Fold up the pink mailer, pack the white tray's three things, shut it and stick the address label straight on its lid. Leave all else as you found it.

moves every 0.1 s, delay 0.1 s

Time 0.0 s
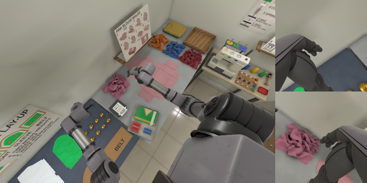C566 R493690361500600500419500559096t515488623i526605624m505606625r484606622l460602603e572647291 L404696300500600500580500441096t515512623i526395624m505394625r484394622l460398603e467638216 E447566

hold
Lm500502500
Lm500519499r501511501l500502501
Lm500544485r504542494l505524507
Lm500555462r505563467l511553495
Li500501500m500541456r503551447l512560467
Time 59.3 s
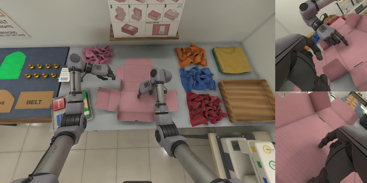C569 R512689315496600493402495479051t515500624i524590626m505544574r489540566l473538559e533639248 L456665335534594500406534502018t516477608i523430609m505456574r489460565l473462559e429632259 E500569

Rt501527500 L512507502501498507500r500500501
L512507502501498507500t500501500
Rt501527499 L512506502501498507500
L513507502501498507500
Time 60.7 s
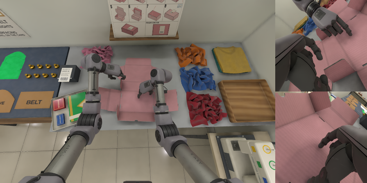C569 R512689315497600493402495479050t515502624i524590626m505544574r489540566l473538559e534639248 L468671339516599504401516497020t516478608i523429610m505456574r489460566l473462560e444634260 E500569

L501518496t500499500i500501500m500500501r500501500l500501500
Rt501529498 L501520496500499500500t500497499i500503499m500500499r500500499l500500499
L501520496t500495499i499505499m500500497r500500497l500500498
Rt501524499 L502519496t500502500i500500501m500500499r500499500l500499500
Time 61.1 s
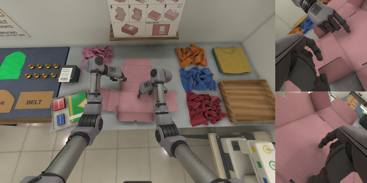C569 R512689315496600493402495479046t515506624i524590626m505544574r489540566l473538559e534639248 L469678338516599504401516496014t516474608i523433609m505456573r489460565l473462558e445634259 E500569

L501516496t500502501i500498501m500500501r500500501l500500501
Rt502522499 Lr500500502
Li500502500m500500504
Rt501521499 Lt500496500i500505500
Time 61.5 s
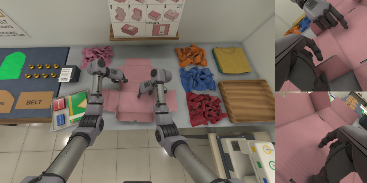C569 R512689315496600493402495479045t515507624i524590626m505544574r489540566l473538559e534639248 L470682338516599504401516496017t516476609i523432610m505457574r489460566l473462559e446635258 E500569

Rt501520500 Lt500495500
Li500505500
Rt501519500 Li500505500
L498501498t500498500i500505500
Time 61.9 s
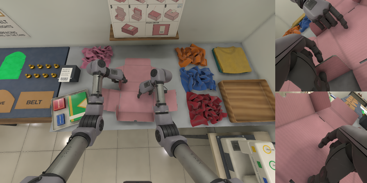C569 R512689315496600493402494478046t515506625i524590626m505544574r489540566l473538559e534639248 L470682338516599504401516496009t516471609i522438610m505457574r489460566l473462559e446635258 E500569

Rt501519500 Lt500498500i500505500
Rt501518500 Lt500502500i500505500
Li500505500
Rt501518500 Li500505500
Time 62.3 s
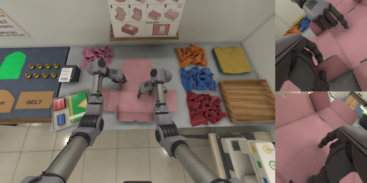C569 R512689315496600493402494479047t515505625i524590626m505544574r489540566l473538559e534639248 L470682338516599504401516496007t516472609i522445610m505456575r489460566l473462559e446635258 E500569

Rt501517500 Li500505500
Lt500496499i500502499
Rt501516499 Lt501490497i500506496m500500498r500500498l500500499
Lt500496500i500502500m500500499r500500501l500500501
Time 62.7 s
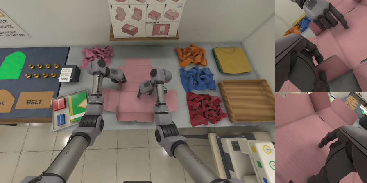C569 R512689315496600493402494478047t515505625i524590626m505544574r489540566l473538559e534639248 L470682338516599504401516496002t516470608i521449608m505456574r489460565l473462559e446635258 E500569

Lt500496499i500503499r500500501l500500499
Rt500516500 Lt501490496i500506496m500501498r500500498l500500498
L498500497500499500500t502483492i499512491m500500497
L499498493502498500500t502482491i499511491l500500497
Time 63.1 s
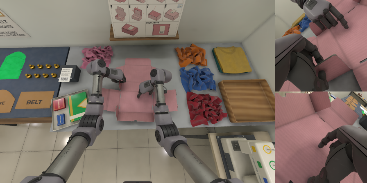C569 R512689315496600493403494478048t515504624i524590626m505544574r489540566l473538559e534639248 L470682338516599504401516495000t516468608i521455606m505456573r489460564l473462557e446635258 E500569

L499494487505498500500t503478490i499512492m500500497r500500497
Rt500516501 L500493481508498500500i499513491m500500497l500500498
L500493478508497499500m500500497r500500497l500500498
Rt500515501 L500496479507497499500i499513489m500500497r500500497l500500498
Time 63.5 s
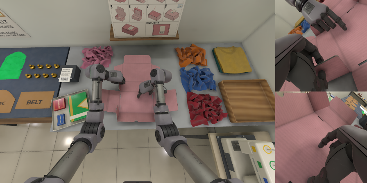C569 R512689315496600492403494479048t516504624i524590626m505544574r489540566l473538559e534639248 L470679332515598515402516493000t515468610i521455608m505454571r489460561l473462555e447642248 E500569

L501499482506498499500t504478488m500500497l500499498
L502500484504499499500m500500497r500499497l500499498
Rt499514500 L501501484504500499500
Rt498514500 L501502481505499499500m500500497l500499498
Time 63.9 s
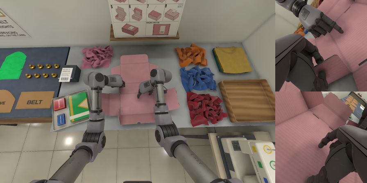C569 R512689315496600492402494479048t517504625i524590626m505544574r489540566l473538559e534639248 L470679327514596523402517491000t515469610i521455608m505453568r488459557l473461552e448647238 E500569

R497513493t498509500 L502504478506498498500r500499499
R499505493t498504498i500498499 L502505482505499498500
R502496494498499506500t498507500i500494500 L501504489m500501498r500499499l500499499
R505485495499499506500t500517499i499485500m500500497r500500497l500500498 L501502494501500499500
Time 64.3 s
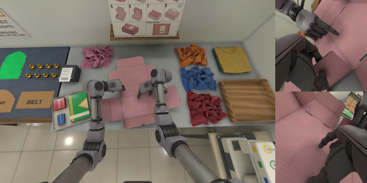C569 R512688314493599491403491478043t515508624i524587625m505544574r489540566l473538559e535639248 L470680321515594529402519490000t516468610i521454608m505453566r488458556l472461551e448650230 E500569

R509475496500500505500t501516498i499483500 L501501497501499500500
R511471490502506506500t501520495i498479497m500500497r500500497l500500497 L500502494502498500500i499514488m500501498r500499500
R512472482504512508500t499487499i501512498m500500503r500500503l500500502 L499504489502497500500
R513475476505513506500t499485496i502514494 L500505487503496499500
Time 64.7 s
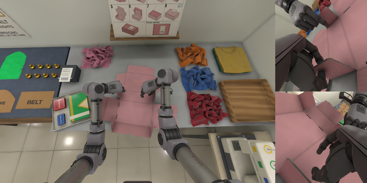C569 R516676310485599496402484486017t516524621i523570624m505544571r489540563l473538557e539644240 L470680319514594532403519487000t514467610i521454608m505454563r488457556l472460550e449651225 E500569

R514478476505512503500t499488492i501511491r500500503 L500505488504495499500
R513480477503511502500t500502487i500497487m500500501 L499504491504495499500
R514484475500508503500t500508490i499492490 L499506491503495499500
R515488468500506503500t500509495i499492495 L500507490504495499500
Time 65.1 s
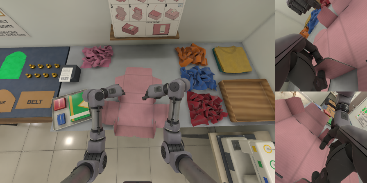C569 R521668300481598504402481500030t515516610i524577611m505544574r489540566l473538560e543650227 L470681315513592538404522482000t514466609i521454608m505454563r488457556l472460550e450653216 E500569

R515492462500504503500t500503499i500497499m500500499r500500499l500500499 L500509490504496499500
R515496457502505504500t500502500i500499500m500499500r500499500l500499500 L500510489504497499500
R515497458503506506500t500501499i500498499m500499500r500499500 L499512490503497499500
R510498471502504505500t501508498i500492497m500500498r500500498l500500499 L500512490502498499500
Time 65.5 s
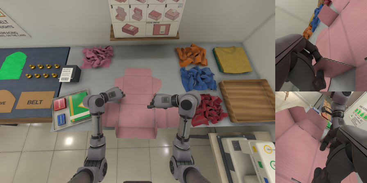C569 R527665284476597509403475507023t515520609i523573610m505543574r489539566l473537560e556654207 L470682312513589545406525478000t512465608i521454608m505454562r488457556l472460550e451653209 E500569

R504499487t500501500i500498500m500501500r500501500l500501500 L501513491
Rt500503499i500497499m500500499r500501500l500501499 L500513494t506481490m500501501
Rt499497501i500503502m500500501r500500501l500500501
Rt500498500m500500501r500500501
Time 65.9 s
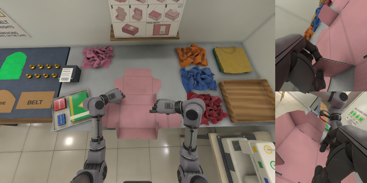C569 R528665281474596510404473508017t516524608i523569609m505543573r489540565l473538559e559654203 L470682311513588546406526477000t512465608i521453608m505454561r488457556l472460550e451653207 E500569

Ri500502501
hold
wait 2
R500500498
hold
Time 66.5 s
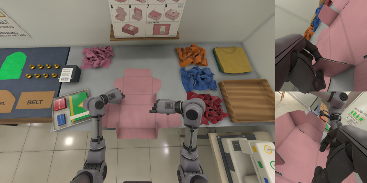C569 R528665281474596509404473508021t516522608i523571610m505544574r489540566l473538560e559654203 L470682312513588546406526477000t512465608i521453608m505454561r488457556l472460550e451653207 E500569

hold
hold
R497502508500498498500t500497501i500503500 L500510498
R493503519499495496500t500494501i501507500 L499508502
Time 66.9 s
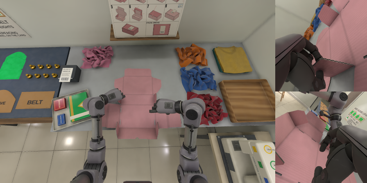C569 R527665282475596509404474507021t516521608i523571610m505544574r489540566l473538560e557654205 L469682312513588546406525477000t512465608i521454608m505454561r488457556l472460550e450653208 E500569

R490502525500494495500t500491505i501510505 L499508509
R491501525501495496500t500489509i501508508 L501507517
R491500526501496498500t500489512i501510512 L503507522
R491501526502497498500t500492511i501508511 L503507524
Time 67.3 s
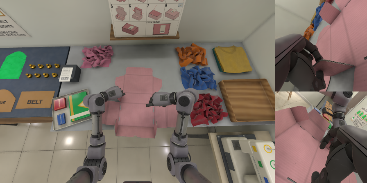C569 R523666293479597508402479499040t515508618i524584619m505544574r489540566l473538560e546652219 L470682317513588545406526477000t511465608i521453607m505454561r488457556l472460550e450653214 E500569

R491501526502498498500 L503507526
R491501525502498497500i500502503 L502507527
R492501526502497497500 L503507527
R491502526501496498500t500498500 L503507526
